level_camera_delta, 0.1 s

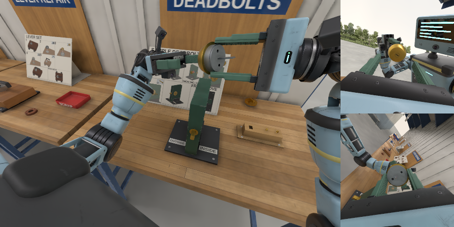R 99 102 289, -90 13 42, 7 -90 44, 52. L 49 128 342, 62 -30 -73, -78 -9 -62, 86. Base. Camera 492, 0 65 76, 100 0 0

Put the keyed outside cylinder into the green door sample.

R500500500500500500490 L503498495500500499500 B500500500
